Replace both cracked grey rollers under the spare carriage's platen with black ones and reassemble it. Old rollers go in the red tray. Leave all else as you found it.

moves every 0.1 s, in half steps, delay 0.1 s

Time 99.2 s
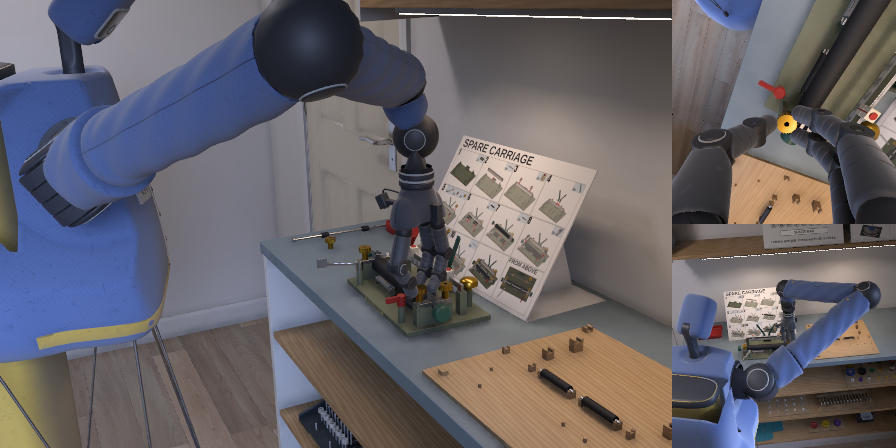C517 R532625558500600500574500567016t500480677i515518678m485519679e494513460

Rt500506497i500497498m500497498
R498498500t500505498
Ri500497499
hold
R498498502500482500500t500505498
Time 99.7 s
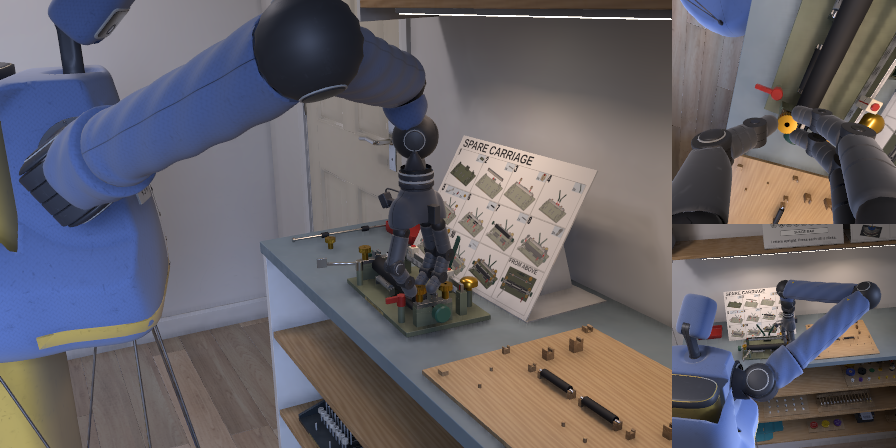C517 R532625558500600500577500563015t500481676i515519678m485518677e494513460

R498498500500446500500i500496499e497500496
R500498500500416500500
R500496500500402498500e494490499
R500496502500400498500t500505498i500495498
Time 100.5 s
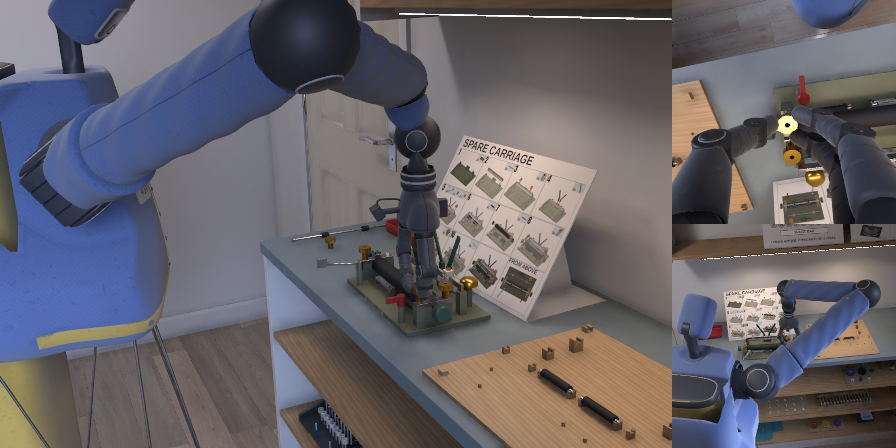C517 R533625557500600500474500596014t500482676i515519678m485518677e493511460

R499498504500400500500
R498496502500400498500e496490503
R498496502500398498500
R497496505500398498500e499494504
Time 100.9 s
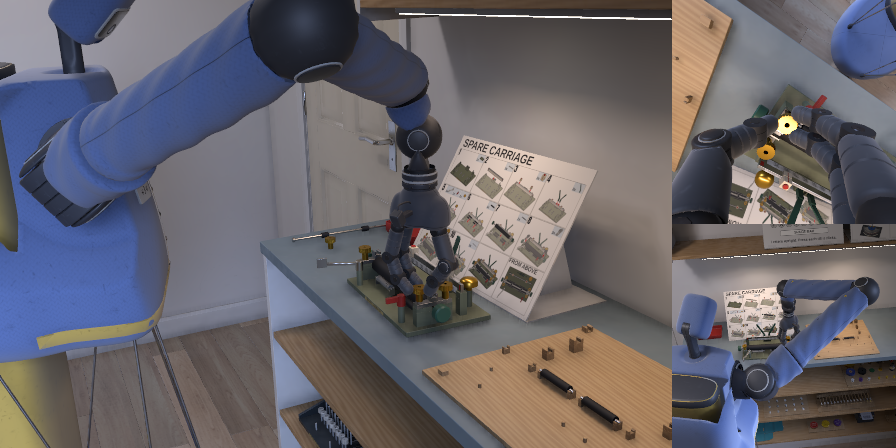C517 R534625558500600500416500554014t500482676i515518678m485518677e492508462

R496498503500400500500
R496498503500400500500e497490505
R496498503500398500500
R496496503500398498500
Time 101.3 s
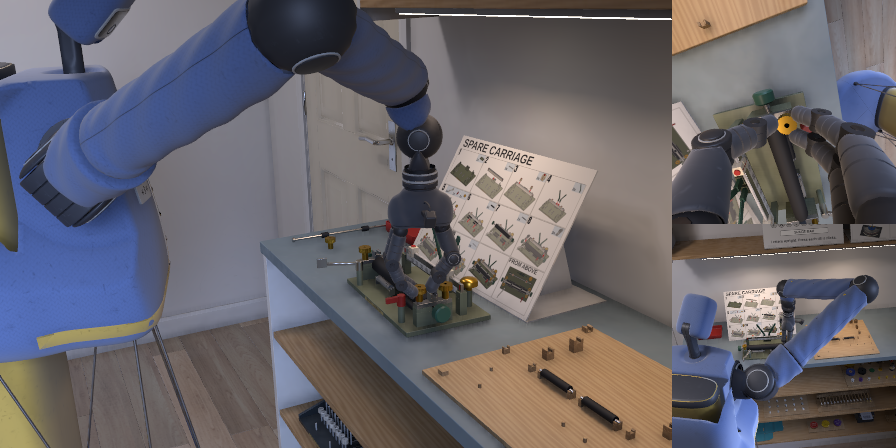C517 R534625559500600500403500476014t500481676i515518677m485517677e492505464

R496498503500398498500e497490505
R494498503498398498500
R494496503498400498500
R496498503500398500500e496492503
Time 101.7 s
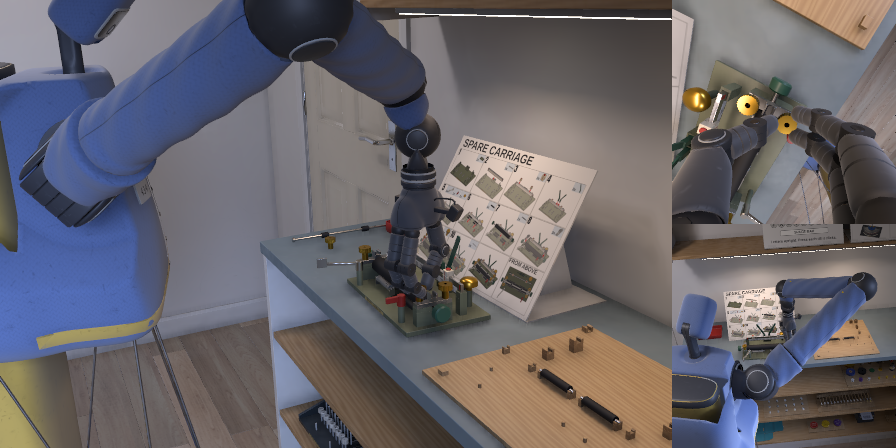C517 R533625559500600499437500422014t500481676i515518678m485517677e491502465

R496498501500400500500
R494496501500398500500
R494498501500398500500e496492503
R496498501500400498500
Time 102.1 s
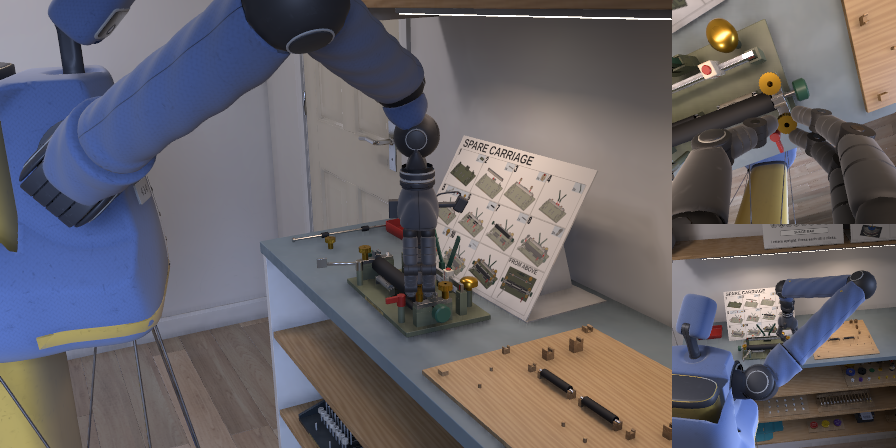C517 R533625559500600500513500401014t500481676i515518677m485517677e490499466

R496498501500400498500e495488505
R496498501500398500500
R496496501500398500500e495488505
R496498501500400500500
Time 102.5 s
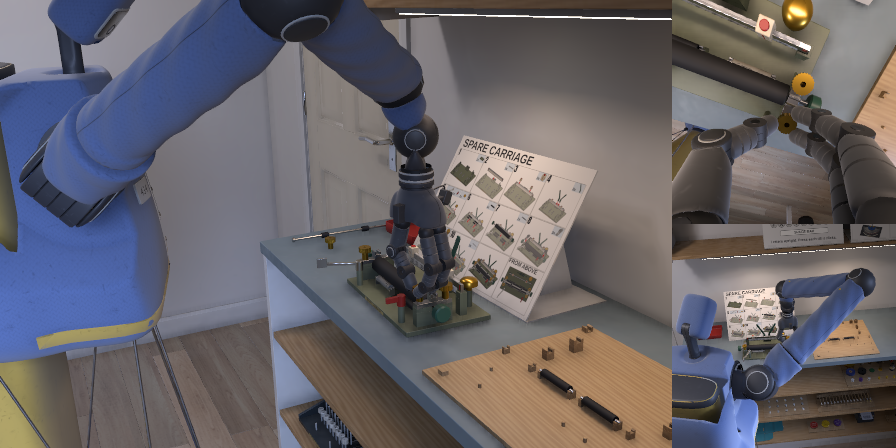C517 R532625559500600500570500428014t500481676i515518677m485517677e489497467

R496498501500422498500
R496498501500458498500
hold
Ri500496499m500499500
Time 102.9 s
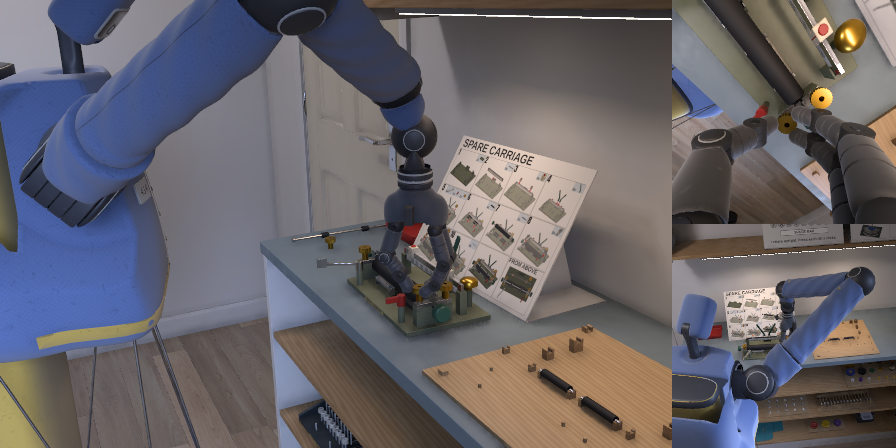C517 R532625558501600500594499467014t500481676i515518678m485517677e489495467

Rt500505498i500497499
R498496502t500504498m500499500
R498492502i500497499m500499500e503512493
R498490500t500503499m500499500e504520487
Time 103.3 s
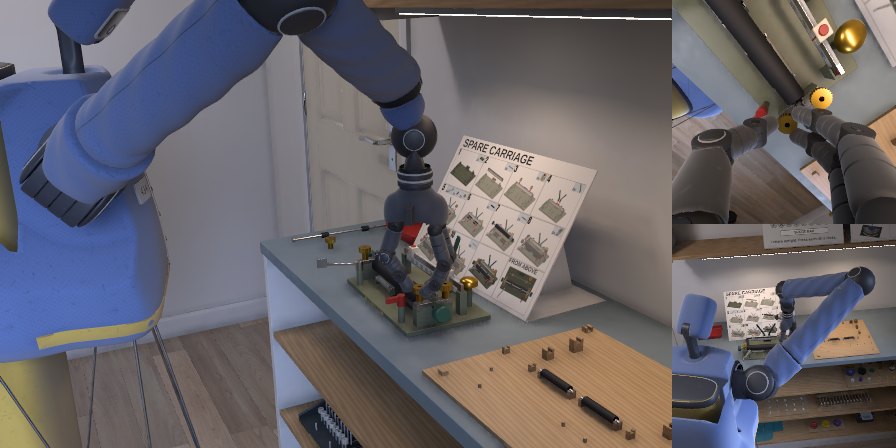C517 R532625558501600500594499466014t500482676i515519678m485518678e489495467

R498490500i500497499e506524485
R498492502e504520489
Rt500503499m500499499
R496494503
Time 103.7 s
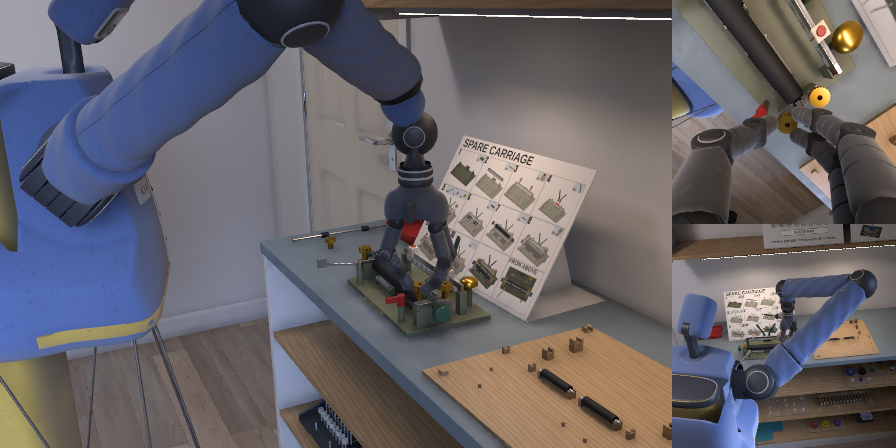C517 R532624558501600500594500466015t500481676i515519678m485519678e489499465

hold
hold
hold
R497484496500504500500
R497472490500510500500
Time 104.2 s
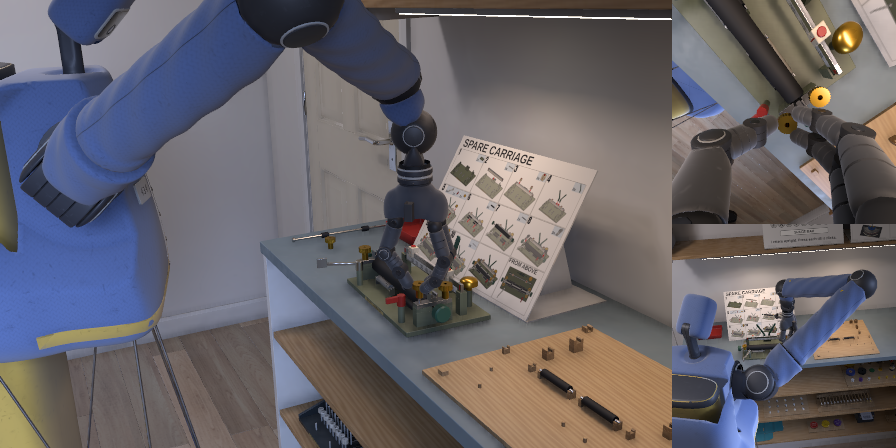C517 R532623558501600500594499466015t500481676i515519678m485519678e489498465

R493474479500530500500
R491486465500550500500
R489494449500568502500e473520453
R487498441500576502500m500498500
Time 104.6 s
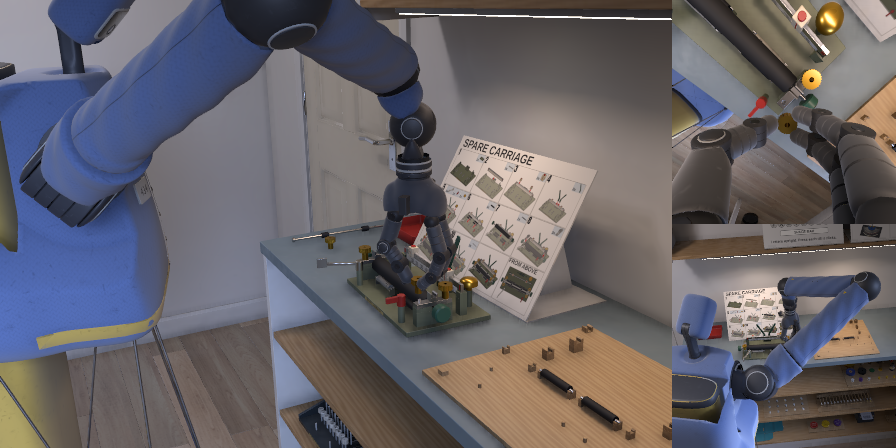C517 R531619552501600500582500443015t500481676i515519678m485519678e483500457

R487500441498582500500
R488502445498580500500e471530452
R489508455498572500500e476528461
R491520465500560500500e483530466
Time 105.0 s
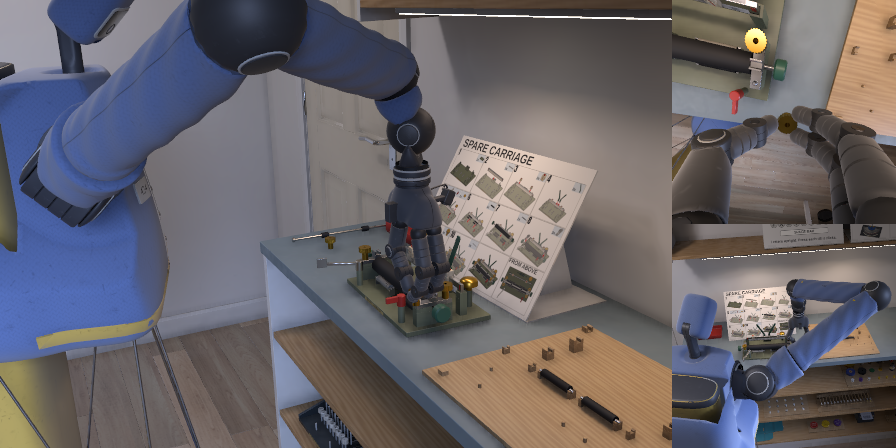C517 R529620541500600500543500410015t500481676i515519678m485518678e478504449

R492544475498536500500
R495566480498514500500
R497574490
R498564498e516534496
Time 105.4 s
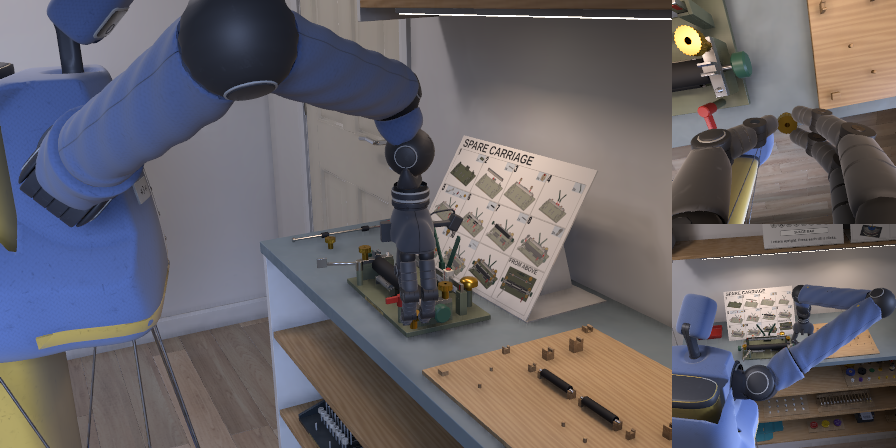C517 R528631535500600500516500401015t500481676i515519678m485518678e479513444

R496542501e510522499
R496524503m500499499e505516495
R496508503t500501500i500499500m500499500e501510494
Rt500499500i500501500m500501500
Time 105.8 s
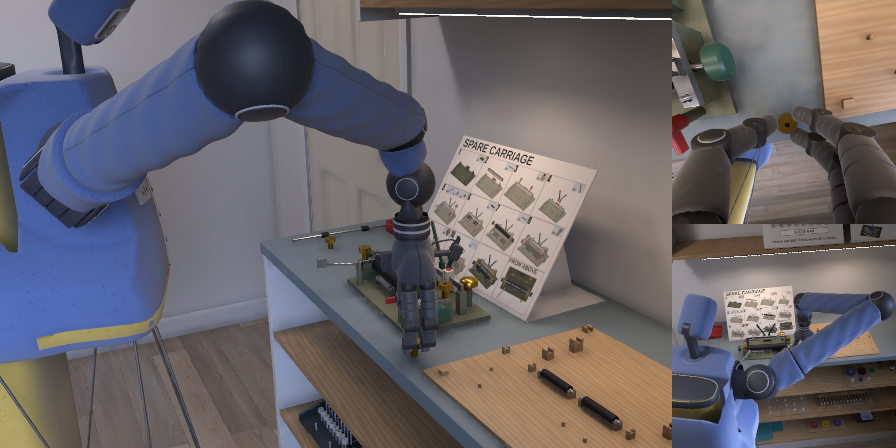C517 R528640534500600500516500401015t500481676i515519678m485518678e481515445

Rt500498500i500502500m500502500
Rt500496500i500504500m500504500
Rt500495500i500505500m500505500
hold
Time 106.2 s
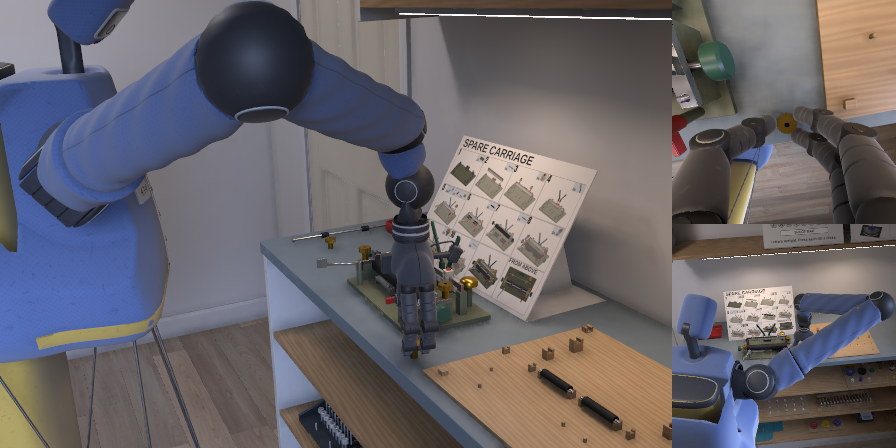C517 R528640535500600500516500401021t500478676i515521678m485521678e481515445

Ri500502500
Rt500499500
Rt500499500
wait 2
R498488500500526500500
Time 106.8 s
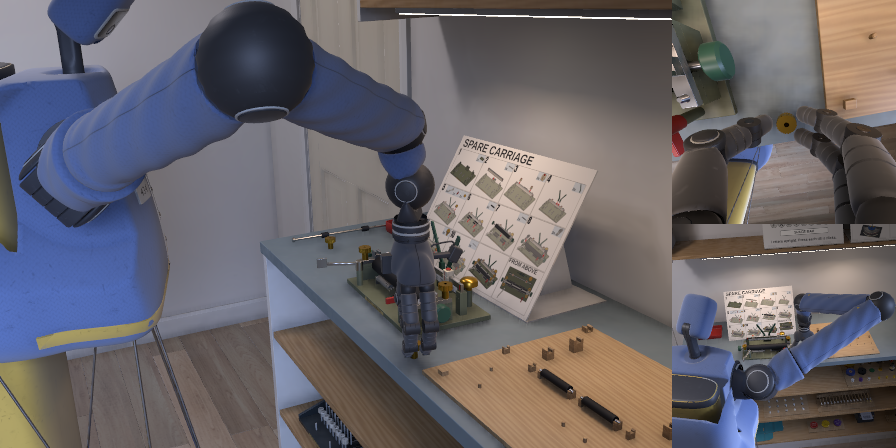C517 R528640535500600500516500401027t500474676i515524678m485524678e481515445

R498476502500554500500
R498466502500576500500
R498462502500588500500
R499462504500598500500
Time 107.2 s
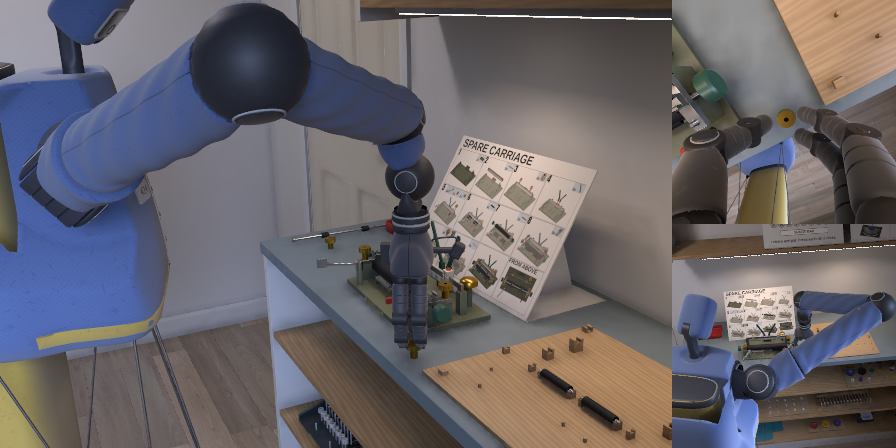C517 R528634534500600500467500406027t500474676i515524678m485524678e479516443

R501464508500600500500
R501466508500602500500e498496500
R504468512500600502500e501492504
R504470514500598502500e503494506
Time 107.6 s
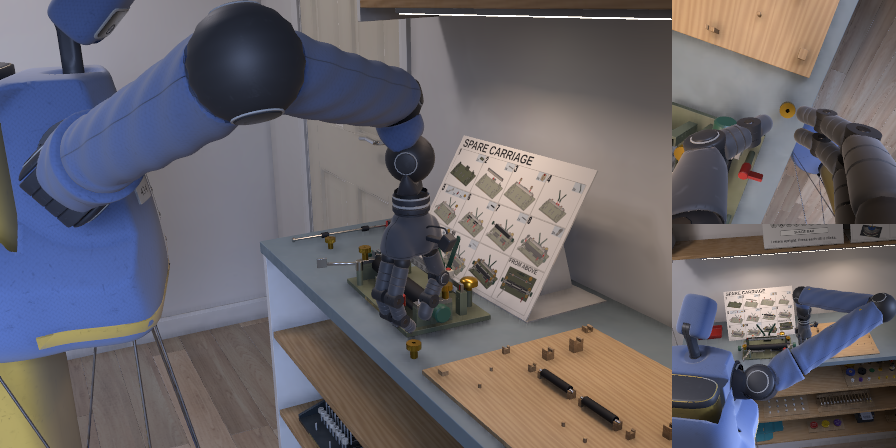C517 R529628536500600500413500452027t500474676i515524678m485524678e479515443

R506474515500596500500e505498507
R506476515500596500500e507498507
R507478517500596500500e509498509
R509480519500596500500e512498512
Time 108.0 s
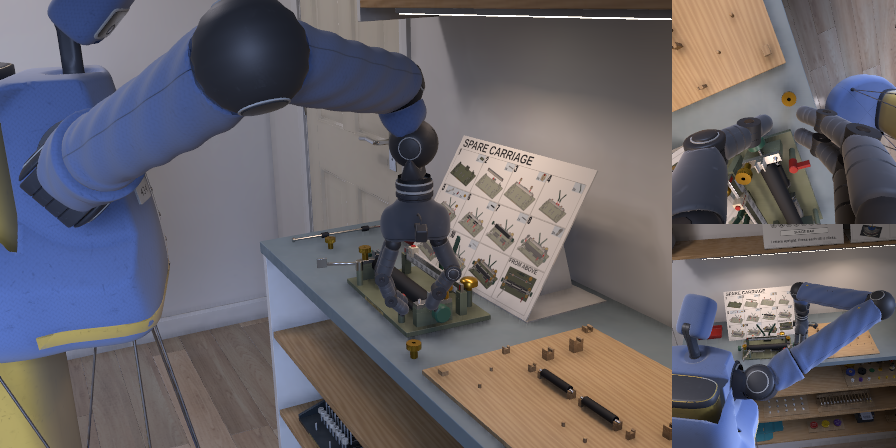C517 R530624538500600500401500511027t500474676i515524678m485524678e480514445

R509484523500596500500e514500514
R510486525500596502500e516500516
R512488527500596502500e519500517
R514490526500596500500e519502517
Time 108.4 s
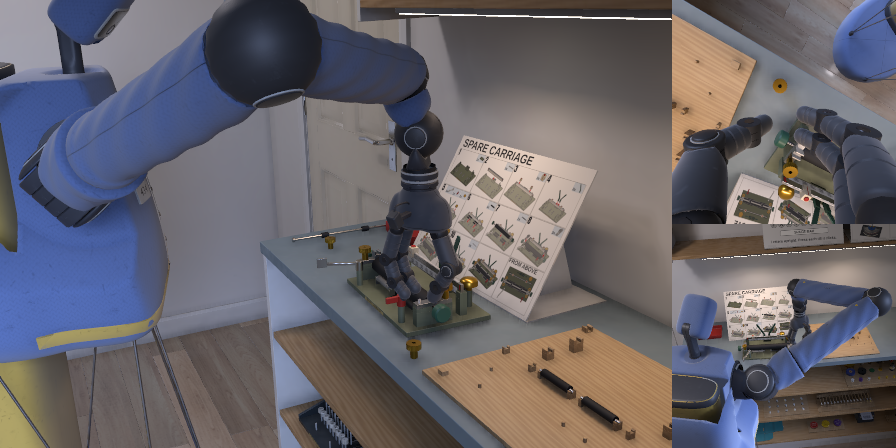C517 R533621543500600500431500572027t500474676i515524678m485524678e483512449

R514492528500596500500e521502519
R515494532500596500500e523504521
R515494534500596500500e524504523
R517496534500594500500e524506523
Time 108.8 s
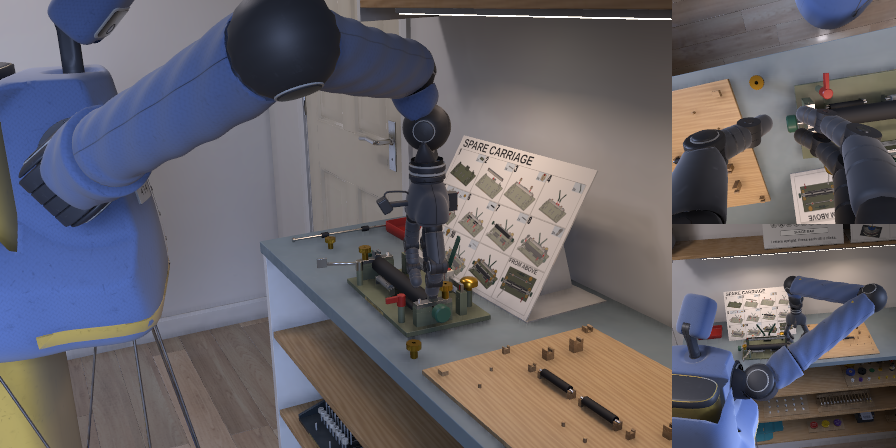C517 R537620550500600499501501600027t500474676i515524678m485524678e489511455

R517496534502596500500e523508521
R515498534502596500500e523510521
R515498534500596498500e524510523
R517498534500596498500e524510525
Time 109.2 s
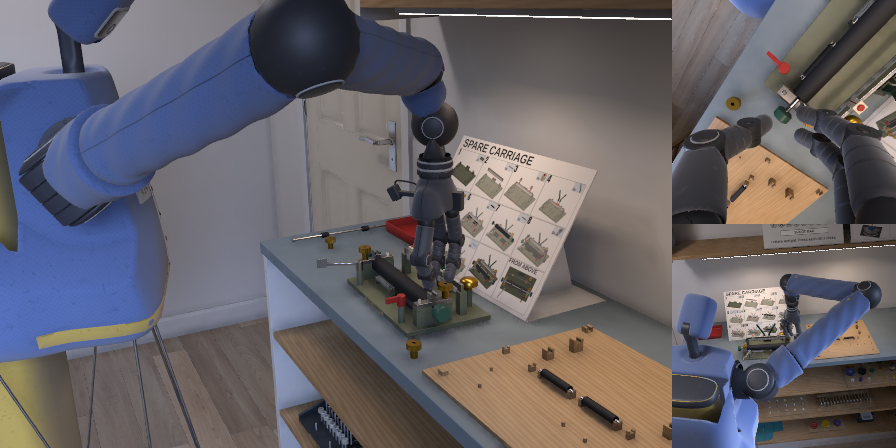C517 R541620556500600500565500576027t500474676i515524678m485524678e494512461

R517496536500598500500e526512525
R515498532502592500500e520502523
R509504523502576500500e507484521
R504506512500552500500e502486512
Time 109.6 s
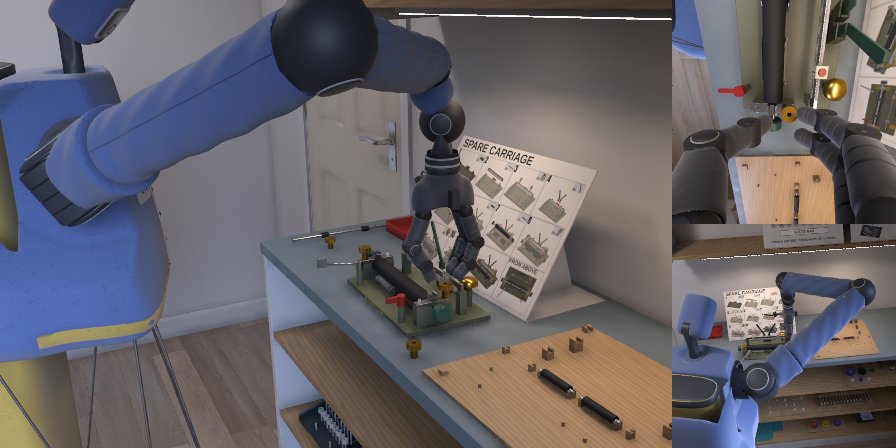C517 R544620563500600500597500523027t500474676i515524678m485524678e498511467

R498502502500526500500e498496502
hold
hold
hold
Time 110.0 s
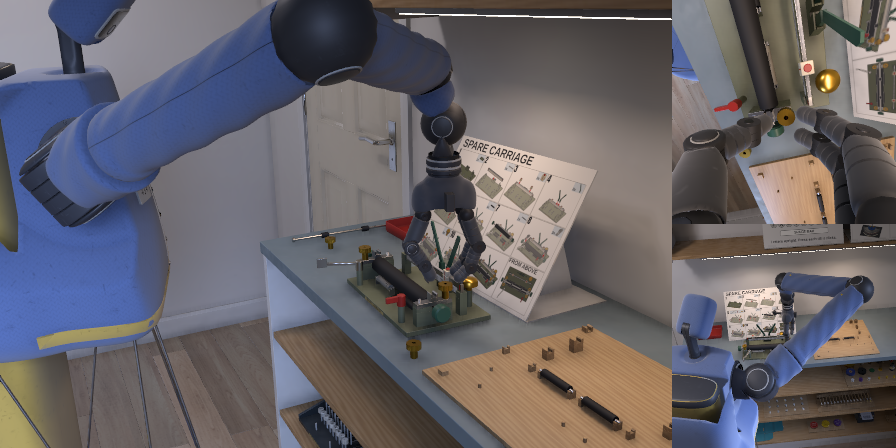C517 R544621563500600500599500511027t500474676i515524678m485524678e498510468

R497506505
R497516505
R496520503
R498514502
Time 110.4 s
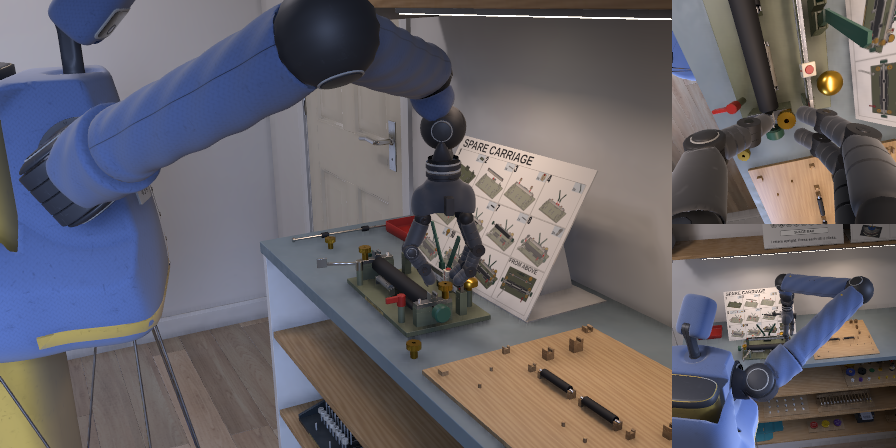C517 R544624563500600500599500512027t500474676i515524678m485524678e499511468

R498506502
hold
hold
Rt500505500i500495500m500495500
hold
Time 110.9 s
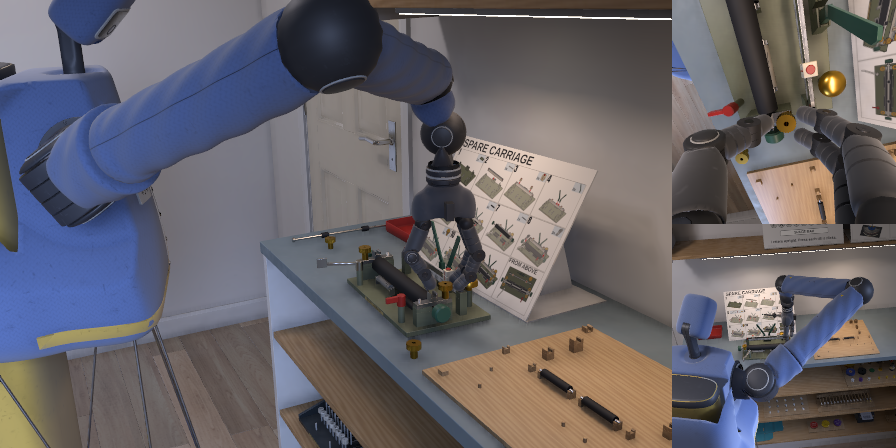C517 R544625563500600500599500512026t500475676i515524678m485523678e499512468

Rt500505500i500495500m500495500
Rt500501500i500499500m500499500
Rt500503499i500498499m500497499
Rt500507497i500494498m500494498
Rt500512496i500491497m500491497
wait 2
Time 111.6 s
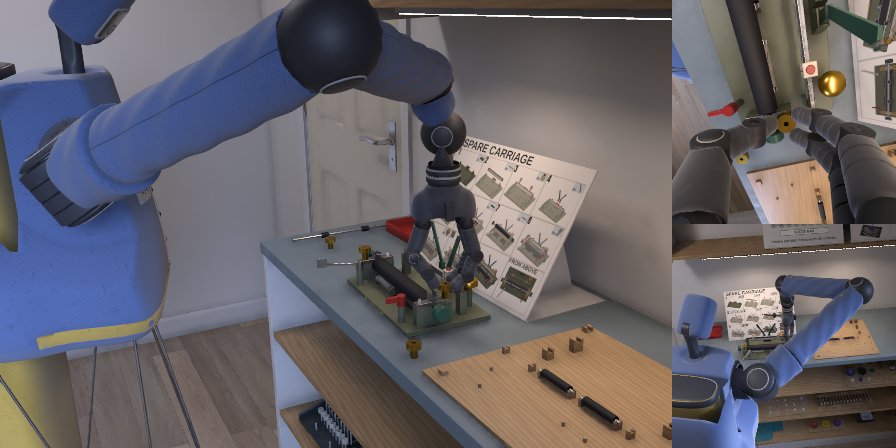C517 R544625563500600500599500512012t500482676i515517677m485518678e499512468

Ri500492498m500492498
Rm500491497
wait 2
R498498500500462498500e498496498
R498498498500422498500
R498498498500402500500e496490501
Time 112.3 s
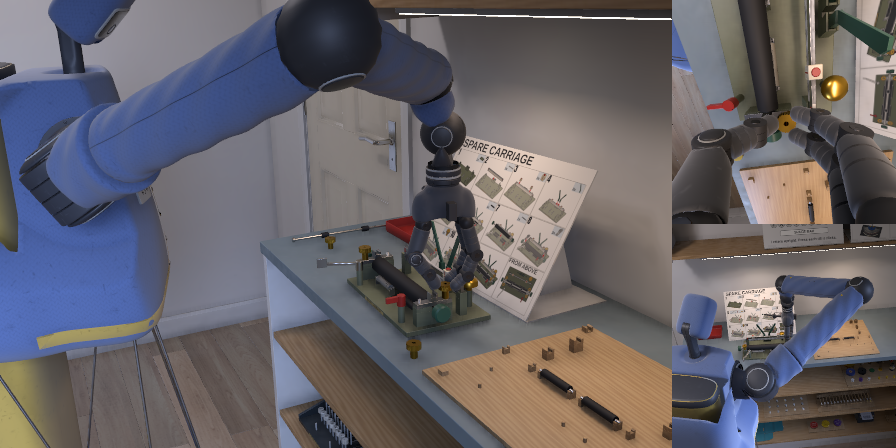C517 R544625563500600500596500529012t500482676i515517678m485517678e499511468

R500498500500400500500
R500498500500402498500e497490507
R500498500500402498500
R500498500500402498500e497488507
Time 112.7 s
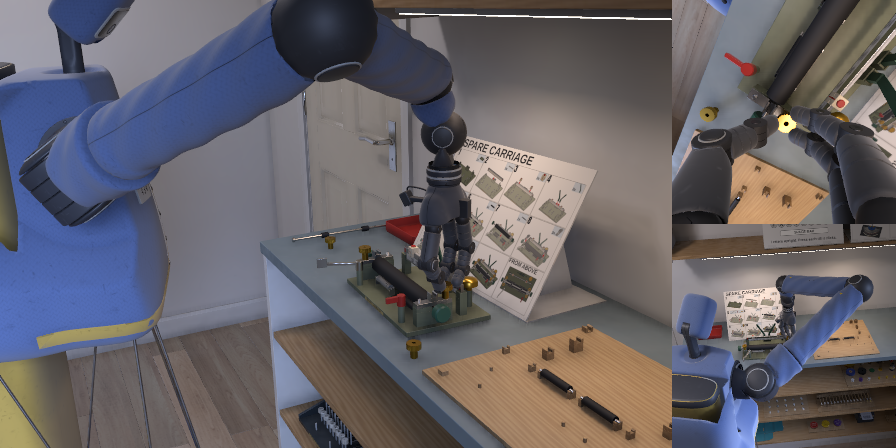C517 R545625562500600500546500589012t500482676i515517678m485517678e498508469

R500498500498402500500
R500498502498400498500e497486508
R500498502500400498500
R500498502500400500500i500494498m500493498e497488505
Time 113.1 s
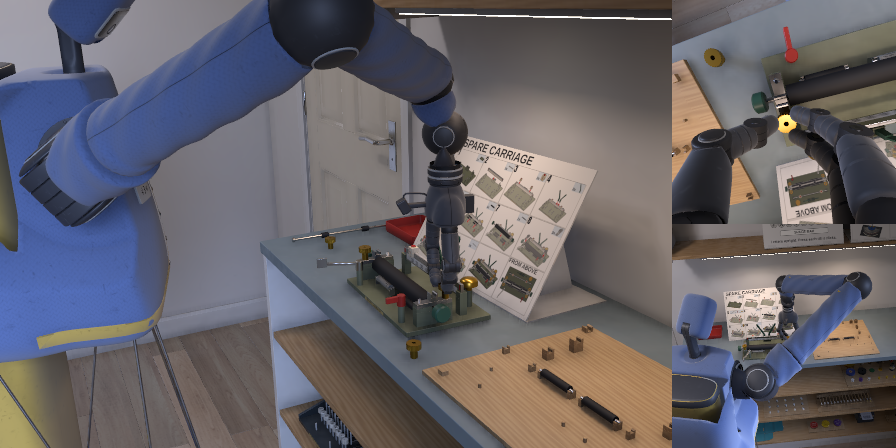C517 R545625562500600500485500599012t500482676i515516678m485517678e497505470

R500498502500402500500
R501498504500400500500t500508497e497486510
R499498504500402498500
R499498504500400498500e497484510
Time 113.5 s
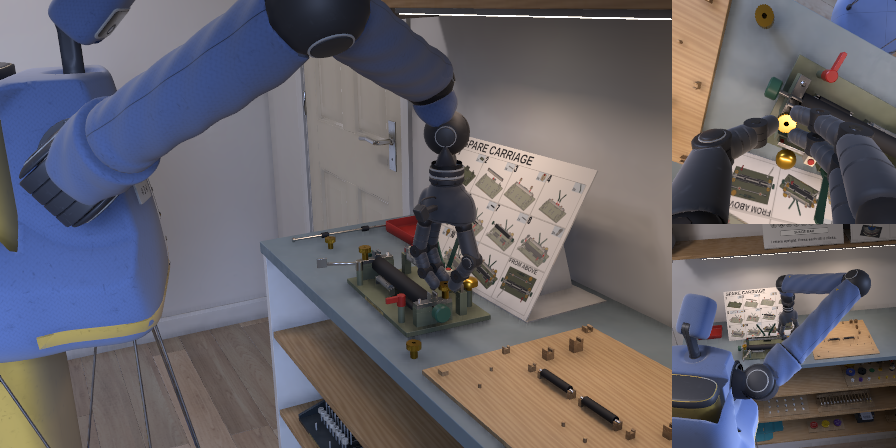C517 R546625563500600500418500558012t500482676i515516678m485517678e496501472

R499498504500400498500
R499498504500398498500e497484510
R497500505500396498500
R497498507500396500500e498484512
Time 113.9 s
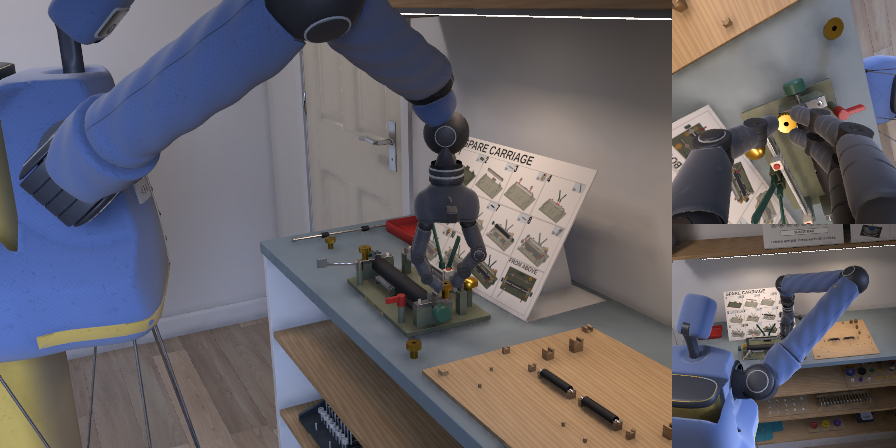C517 R546625563500600500401500488012t500482676i515516678m485517678e495497475

R497498505500398500500
R497498505500396498500e496484513
R495500505500398498500
R495498505500396498500e496484515
